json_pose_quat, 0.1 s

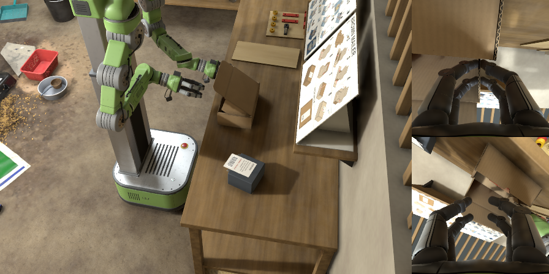R 331 -100 955, 96 5 -28, -19 84 -51, 28, tips 19 -22 147, 18 22 147, -18 22 147, -18 -22 146. L 456 78 908, 97 2 -26, -4 100 -6, 0, tips 18 4 146, 18 -9 146, -18 -8 146, -18 5 146. Base. Camera 728 -1455 2286, -18 63 -76, 97 23 -4
{"right": {"position": [0.331, -0.100, 0.955], "rotation": [0.579, -0.241, 0.764, -0.152], "gripper": 0.028, "thumb": [0.019, -0.022, 0.147], "index": [0.018, 0.022, 0.147], "middle": [-0.018, 0.022, 0.147], "ring": [-0.018, -0.022, 0.146]}, "left": {"position": [0.456, 0.078, 0.908], "rotation": [0.609, -0.033, 0.792, -0.011], "gripper": 0.000, "thumb": [0.018, 0.004, 0.146], "index": [0.018, -0.009, 0.146], "middle": [-0.018, -0.008, 0.146], "ring": [-0.018, 0.005, 0.146]}, "base": [0.000, 0.000, 0.000]}

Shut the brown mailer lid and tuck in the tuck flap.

{"right": {"position": [0.334, -0.080, 0.978], "rotation": [0.534, -0.386, 0.714, -0.238], "gripper": 0.029, "middle": [-0.018, 0.022, 0.146]}, "left": {"position": [0.457, 0.078, 0.907], "rotation": [0.610, -0.033, 0.792, -0.012], "thumb": [0.019, -0.012, 0.138], "index": [0.018, 0.012, 0.135], "middle": [-0.018, 0.015, 0.134], "ring": [-0.018, -0.013, 0.135]}}
